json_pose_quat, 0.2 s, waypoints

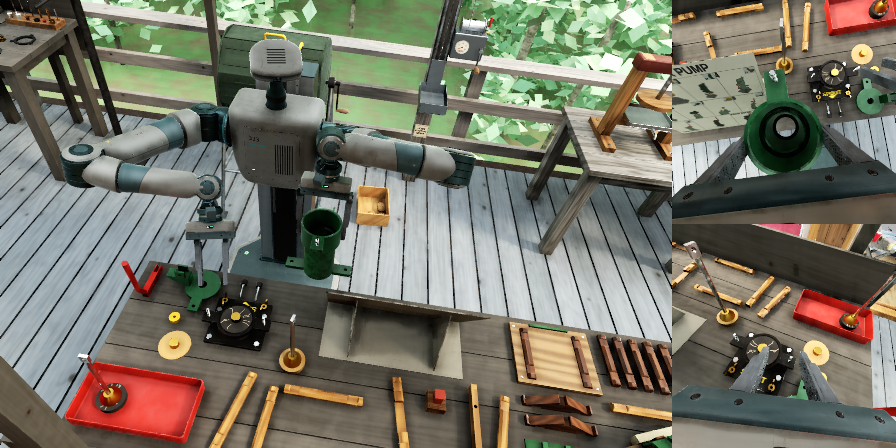R 600 -55 174, 64 17 -75, 26 -97 0, 55. L 468 223 299, 26 0 -97, 0 -100 0, 112. Base. Camera 1307 310 1206, -69 -4 -72, -14 99 8
{"right": {"position": [0.600, -0.055, 0.174], "rotation": [0.044, -0.927, -0.121, -0.353], "gripper": 0.055}, "left": {"position": [0.468, 0.223, 0.299], "rotation": [0.000, 0.992, 0.001, 0.129], "gripper": 0.112}, "base": [0.000, 0.000, 0.000]}

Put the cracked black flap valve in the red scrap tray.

{"right": {"position": [0.610, -0.005, 0.145], "rotation": [0.047, -0.926, -0.122, -0.355]}, "left": {"position": [0.466, 0.223, 0.304], "rotation": [0.001, 0.991, 0.001, 0.130], "gripper": 0.102}}
